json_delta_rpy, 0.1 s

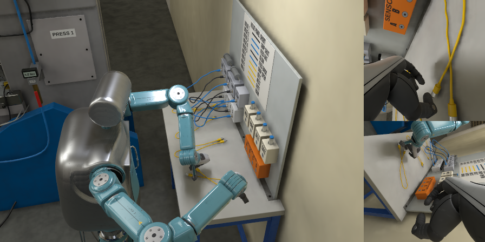R 538 -256 265, 50 0 -87, 0 100 0, 13, tips 17 28 106, 17 67 108, 6 44 75. L 434 139 34, -21 44 -88, -90 -43 0, 12, tips 17 -27 106, 18 -66 107, 6 -44 74. Base. Camera 225 -1057 1245, 9 79 -61, 99 -13 -2

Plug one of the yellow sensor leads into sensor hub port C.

{"left": {"position": {"x": 0.1, "y": 1.4, "z": -6.0}, "rotation": {"roll": 2.2, "pitch": 0.8, "yaw": 1.9}, "grip": 0.12}}
